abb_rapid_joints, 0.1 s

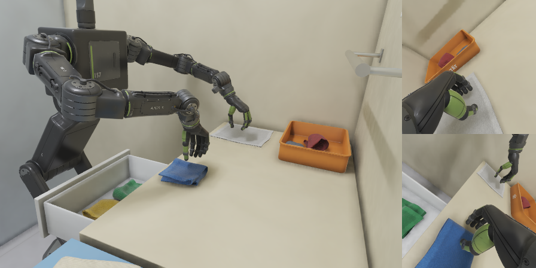R joints 73 27 -85 85 93 -61 -38, 477 -30 879, 0 -12 -99, 0 99 -12, 38, tips 15 20 124, 21 73 125, 4 73 125, -13 74 122, -28 75 109. L joints 57 64 -68 97 54 -53 37, 542 343 891, 0 0 -100, -100 4 0, 35, tips 15 -22 124, 21 -72 125, 4 -72 125, -12 -73 122, -28 -74 109. Torso joints 440. Base. Camera 859 -877 1293, -35 87 -34, 92 39 5
T_ROB_R: MoveAbsJ [72.8,27.4,-85.2,85.4,92.7,-60.7,-37.5], vmax, fine, tool0;
T_ROB_R: g_MoveTo 37.8;
T_ROB_R: Set_thumb [14.9,20.3,124.0];
T_ROB_R: Set_index [20.8,72.9,125.3];
T_ROB_R: Set_middle [4.1,73.3,125.0];
T_ROB_R: Set_ring [-12.9,74.3,121.7];
T_ROB_R: Set_little [-27.8,75.3,109.2];
T_ROB_L: MoveAbsJ [57.5,63.9,-67.7,97.1,54.2,-52.7,36.8], vmax, fine, tool0;
T_ROB_L: g_MoveTo 34.6;
T_ROB_L: Set_thumb [14.9,-22.1,124.4];
T_ROB_L: Set_index [21.2,-71.7,125.3];
T_ROB_L: Set_middle [3.7,-71.7,125.1];
T_ROB_L: Set_ring [-12.5,-72.6,121.9];
T_ROB_L: Set_little [-27.8,-74.2,108.9];
Set_torso [440.0];
Set_base [0.0,0.0,0.0];

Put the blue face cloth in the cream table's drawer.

T_ROB_R: MoveAbsJ [73.0,24.1,-87.9,83.3,88.6,-61.4,-34.1], vmax, fine, tool0;
T_ROB_R: Set_thumb [15.0,20.1,124.0];
T_ROB_R: Set_index [20.7,72.8,125.2];
T_ROB_R: Set_middle [4.1,73.3,124.9];
T_ROB_R: Set_ring [-12.8,74.3,121.7];
T_ROB_R: Set_little [-27.8,75.5,109.2];
T_ROB_L: MoveAbsJ [57.5,63.9,-67.7,97.1,54.2,-52.8,36.9], vmax, fine, tool0;
T_ROB_L: g_MoveTo 34.5;
T_ROB_L: Set_thumb [15.0,-21.9,124.4];
T_ROB_L: Set_index [21.2,-71.4,125.3];
T_ROB_L: Set_little [-27.7,-74.4,108.9];
Set_base [0.1,0.0,0.0];
